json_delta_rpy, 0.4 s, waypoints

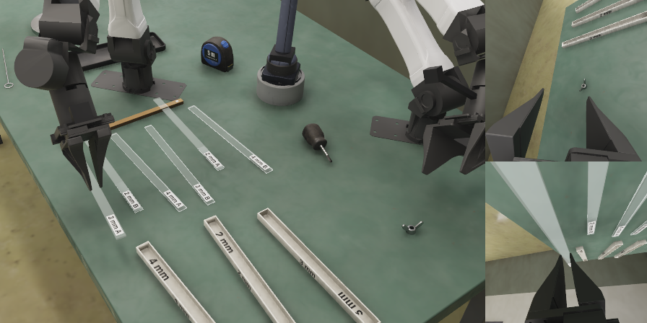R 420 -214 59, 51 47 -72, -70 71 -4, 14. L 281 318 108, 80 -10 -58, -53 -58 -62, 75. Camera 985 182 674, -73 -19 -66, -27 96 1

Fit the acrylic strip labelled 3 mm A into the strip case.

{"right": {"position": {"x": 2.4, "y": 142.3, "z": 15.9}, "rotation": {"roll": 3.5, "pitch": -2.5, "yaw": 2.3}, "grip": 0.05}}
